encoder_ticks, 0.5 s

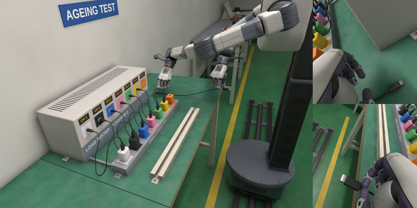R joints 53 7 -92 108 37 -61 37, 299 185 78, -11 4 -99, 35 94 0, 0, tips 17 37 107, 20 51 108, 7 45 62, -10 44 55, -22 42 50. L joints 69 12 -93 56 45 -94 137, 655 172 45, 12 -1 -99, -8 -100 0, 10, tips 17 -29 107, 18 -65 108, 6 -44 74, -10 -40 66, -21 -39 60. Torso joints 759. Base. Camera 253 1306 608, 32 -81 -49, -94 -33 -7
2645,2122,1000,3276,2473,1358,2464,0,17,37,107,20,51,108,7,45,62,-10,44,55,-22,42,50,2830,2186,995,2682,2562,975,3611,10,17,-29,107,18,-65,108,6,-44,74,-10,-40,66,-21,-39,60,759,0,0,2048

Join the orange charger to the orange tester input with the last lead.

2645,2120,1000,3275,2473,1356,2464,0,18,48,100,21,40,100,7,45,62,-10,44,55,-22,42,51,2789,2023,1006,2364,2551,1066,3569,10,18,-28,106,18,-65,108,6,-44,74,-10,-40,66,-21,-40,59,759,0,0,2048
